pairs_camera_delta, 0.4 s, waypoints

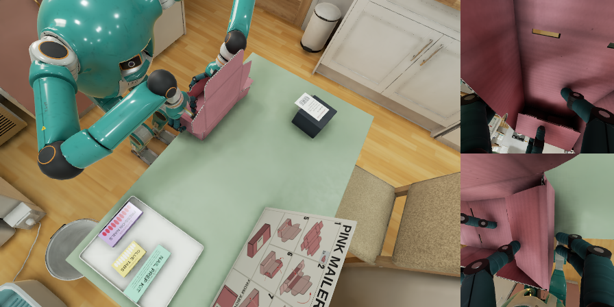R -153 -129 778, 7 19 98, -57 81 -12, 56, tips 0 -36 145, 12 37 146, -12 38 146. L -104 -222 857, -52 61 59, 79 61 7, 79, tips 0 47 145, 12 -48 146, -12 -50 146. Base. Camera 717, 10 -43 -90

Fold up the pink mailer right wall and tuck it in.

R: position x=-2 y=+4 z=+4 rotation rx=-7.9 ry=-5.4 rz=+1.7 grip=-25 thumb thumb_x=+0 thumb_y=+8 thumb_z=-1 index index_x=+0 index_y=-7 index_z=+0 middle middle_x=+0 middle_y=-7 middle_z=-1 | L: position x=-2 y=+1 z=+9 rotation rx=+1.6 ry=-1.3 rz=+0.6 grip=+2 thumb thumb_x=+0 thumb_y=+4 thumb_z=+1 index index_x=+0 index_y=+1 index_z=+0 middle middle_x=+0 middle_y=+1 middle_z=+0
